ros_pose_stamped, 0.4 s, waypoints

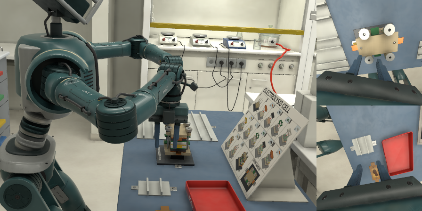R 356 -258 171, 0 0 -100, 99 -13 0, 42. L 428 64 136, 0 0 -100, -50 -87 0, 42. Base. Camera 128 -1343 619, 17 94 -29, 99 -16 5
right_pose: {position: {x: 0.3558, y: -0.2580, z: 0.1706}, orientation: {x: -0.753, y: -0.658, z: 0.001, w: 0.002}}
right_gripper: {position: 0.0417}
left_pose: {position: {x: 0.4276, y: 0.0640, z: 0.1362}, orientation: {x: 0.967, y: -0.256, z: -0.002, w: 0.001}}
left_gripper: {position: 0.0422}
base: {forward: 0.0000, left: 0.0000, turn_left: 0.000}

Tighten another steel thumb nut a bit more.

right_pose: {position: {x: 0.3558, y: -0.2580, z: 0.1707}, orientation: {x: -0.753, y: -0.658, z: 0.001, w: 0.001}}
left_pose: {position: {x: 0.4332, y: 0.0635, z: 0.1487}, orientation: {x: 0.982, y: 0.190, z: -0.002, w: -0.001}}
base: {forward: 0.0000, left: -0.0001, turn_left: 0.000}
